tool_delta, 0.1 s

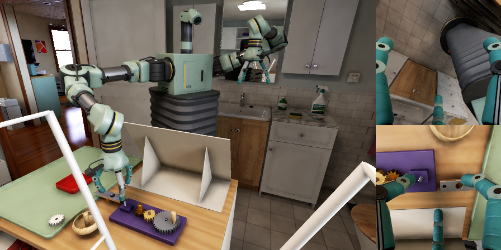R -231 438 564, 0 100 0, -57 0 82, 81, tips 0 -49 147, 41 24 147, -42 24 147. L 306 121 992, 0 100 0, -78 0 -63, 142, tips 0 82 147, 71 -41 147, -71 -41 147. Base. Camera 526, 1 34 94, 100 -2 0

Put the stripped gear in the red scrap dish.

R473432499500500507501t500500500i501500500m499500500 L501500500 B500500500
